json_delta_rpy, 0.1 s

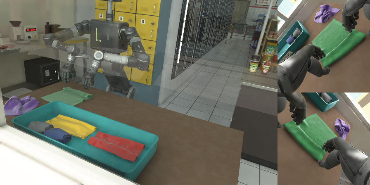R 424 -31 881, -13 0 -99, 97 19 -13, 43, tips 15 18 124, 21 76 125, 4 76 125, -13 77 122, -28 79 109. L 424 139 880, -14 0 -99, -97 18 13, 44, tips 15 -17 125, 20 -76 126, 4 -77 125, -12 -77 122, -28 -79 109. Base. Camera 1587 1092 1463, -83 -40 -38, -46 88 9

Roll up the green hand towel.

{"right": {"position": {"x": -5.9, "y": -0.3, "z": -0.4}, "rotation": {"roll": 0.4, "pitch": -3.2, "yaw": 0.0}}, "left": {"position": {"x": -6.2, "y": -0.5, "z": -0.5}, "rotation": {"roll": -0.1, "pitch": -3.0, "yaw": 0.0}}}
